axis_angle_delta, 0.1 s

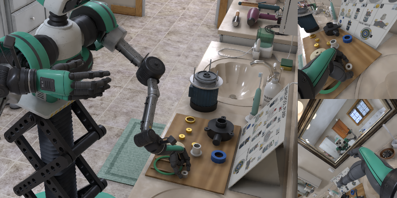R 426 -334 585, 31 95 -4, 95 -31 6, 96, tips 15 -12 123, 21 106 124, 4 106 125, -13 107 122, -28 104 102. L 550 46 31, 49 -6 -87, -13 -99 0, 22, tips 15 -21 125, 15 -73 126, 6 -44 74, -10 -40 66, -21 -39 60. Base. Camera 1015 -1106 1077, -41 75 -51, 87 50 4

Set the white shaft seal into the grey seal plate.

right position: 0.0 0.0 0.0
left position: 0.0 0.0 0.0; gripper: 1.6; thumb: 0.0 -0.7 0.0; index: 0.0 0.6 0.0; middle: 0.0 0.0 0.0; ring: 0.0 0.0 0.0; little: 0.0 0.0 0.0
base: 0.0 0.0 0.0
